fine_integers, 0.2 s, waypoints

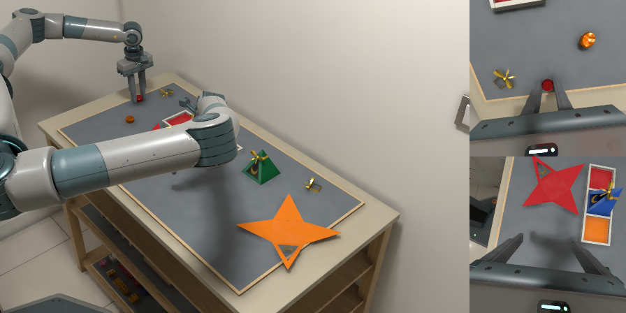R 583 48 102, -11 35 -93, 95 30 0, 128. L 571 578 29, 0 0 -100, -95 -31 0, 30. Base. Camera 148 -1164 1115, 34 71 -61, 91 -42 2
58327,4788,10171,-16629,-22757,-3205,12800,57096,57753,2889,-25414,18465,64,3000,0,0,0

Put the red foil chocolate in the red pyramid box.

58308,4755,10199,-16624,-22625,-3325,12800,56782,55946,5166,-25501,18492,-22,2734,-2,17,-1
